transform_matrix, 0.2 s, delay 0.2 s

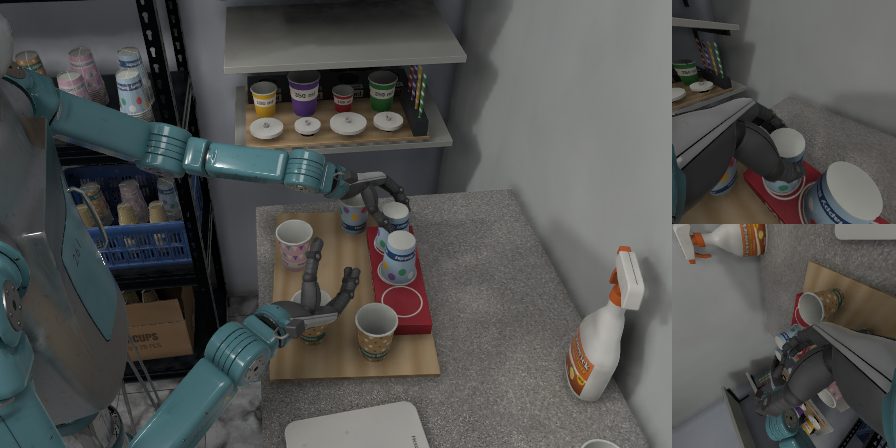R 488 -101 1135, 60 68 42, 58 0 -82, 87, tips 15 -4 124, 21 98 125, 4 98 125. L 683 80 1025, 47 -53 -70, -75 -66 0, 52, tips 15 -12 125, 21 -77 125, 4 -80 126. Base. Camera 263 -729 1812, 25 70 -67, 94 -33 1
right matrix: 0.559 0.576 0.597 0.488 -0.730 -0.001 0.684 -0.101 0.394 -0.818 0.420 1.135; gripper: 0.087; thumb: 0.015 -0.004 0.124; index: 0.021 0.098 0.125; middle: 0.004 0.098 0.125
left matrix: 0.468 -0.747 0.472 0.683 -0.527 -0.665 -0.529 0.080 0.710 -0.001 -0.705 1.025; gripper: 0.052; thumb: 0.015 -0.012 0.125; index: 0.021 -0.077 0.125; middle: 0.004 -0.080 0.126
base: 0.000 0.000 0.000

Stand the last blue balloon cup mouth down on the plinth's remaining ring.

right matrix: 0.559 0.576 0.597 0.488 -0.730 -0.001 0.684 -0.101 0.394 -0.817 0.420 1.135; gripper: 0.088; thumb: 0.016 -0.004 0.124
left matrix: 0.467 -0.747 0.473 0.680 -0.527 -0.665 -0.530 0.084 0.710 -0.001 -0.704 1.040; gripper: 0.082; thumb: 0.015 0.004 0.125; index: 0.021 -0.096 0.125; middle: 0.004 -0.097 0.126
